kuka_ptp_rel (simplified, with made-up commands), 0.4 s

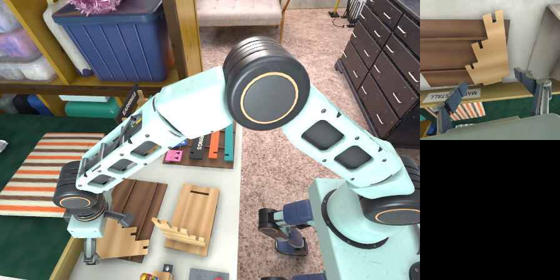R joints 5 44 17 81 -16 39 7, 690 76 56, 30 5 -95, -17 99 0, 122. Torso joints 273. Base. Camera 334 208 642, 11 -63 -77, -99 -9 -7

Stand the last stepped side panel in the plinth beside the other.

PTP_REL {A1 -0.88, A2 0.05, A3 -0.72, A4 -0.06, A5 -0.59, A6 -0.18, A7 1.09}
